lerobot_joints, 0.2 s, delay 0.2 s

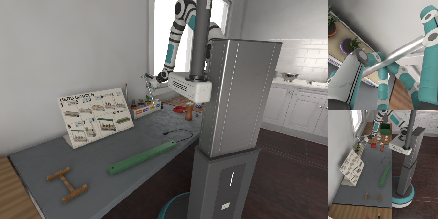R joints -11 47 116 -16 -42 94, 689 168 250, 78 33 -52, 40 -91 2, 12, tips 0 -13 146, 89 -29 145, 8 12 145, -9 12 146, -89 -29 145. Torso joints 877. Base. Camera -609 538 547, 87 -35 -35, -36 -93 4
{"j1.pos": -10.8, "j2.pos": 46.7, "j3.pos": 116.5, "j4.pos": -15.8, "j5.pos": -42.2, "j6.pos": 94.0, "grip.pos": 8, "thumb_x.pos": 0.0, "thumb_y.pos": -12.8, "thumb_z.pos": 146.2, "index_x.pos": 89.3, "index_y.pos": -28.7, "index_z.pos": 145.3, "middle_x.pos": 8.4, "middle_y.pos": 12.2, "middle_z.pos": 145.0, "ring_x.pos": -8.6, "ring_y.pos": 11.9, "ring_z.pos": 145.6, "little_x.pos": -88.8, "little_y.pos": -29.3, "little_z.pos": 144.7, "t1.pos": 877.1, "forward.pos": 0.0, "left.pos": 0.0, "turn_left.pos": 0.0}

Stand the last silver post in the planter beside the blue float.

{"j1.pos": -2.6, "j2.pos": 54.8, "j3.pos": 107.7, "j4.pos": -18.7, "j5.pos": -57.8, "j6.pos": 88.6, "grip.pos": 11, "thumb_x.pos": -1.0, "thumb_y.pos": 18.2, "thumb_z.pos": 121.2, "index_x.pos": 89.2, "index_y.pos": -28.6, "index_z.pos": 145.4, "middle_x.pos": 12.4, "middle_y.pos": -9.8, "middle_z.pos": 134.0, "ring_x.pos": -8.6, "ring_y.pos": -14.1, "ring_z.pos": 130.6, "little_x.pos": -88.8, "little_y.pos": -29.4, "little_z.pos": 144.6, "t1.pos": 877.1, "forward.pos": 0.0, "left.pos": 0.0, "turn_left.pos": 0.0}
